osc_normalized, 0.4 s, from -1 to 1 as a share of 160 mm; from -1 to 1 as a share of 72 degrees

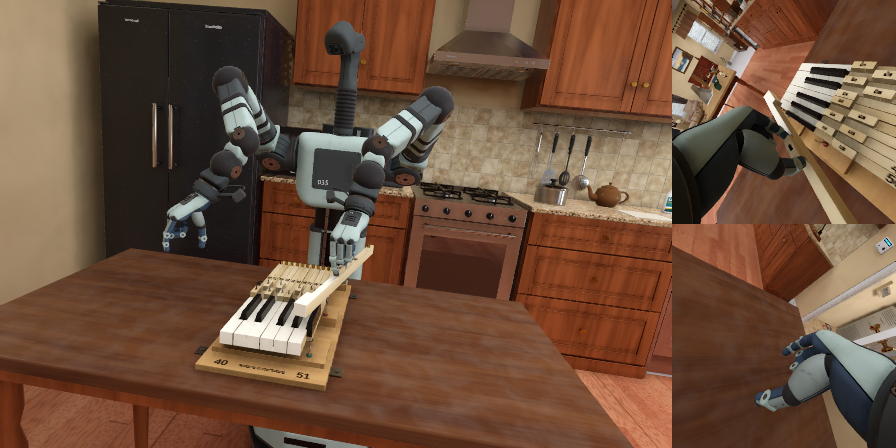R 557 -268 127, 0 1 -100, 70 -71 -1, 43, tips 12 1 105, 13 77 105, 6 36 62, -8 34 56. L 588 84 138, -3 1 -100, -97 24 3, 19, tips 12 -16 104, 12 -59 105, 6 -36 58, -8 -30 54. Base. Camera 1372 159 410, -97 -11 -23, -14 99 10

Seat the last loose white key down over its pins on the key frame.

[0.000, -0.004, -0.001, 0.000, 0.000, 0.000, -0.06, 0.000, 0.000, 0.000, 0.000, 0.000, 0.000, 0.000, 0.000, 0.000, 0.000, 0.000, 0.000, 0.055, -0.104, -0.058, -0.002, -0.001, 0.167, 0.90, 0.000, 0.000, 0.000, 0.000, 0.000, 0.000, 0.000, 0.000, 0.000, 0.000, 0.000, 0.000, 0.000, 0.000, 0.000]
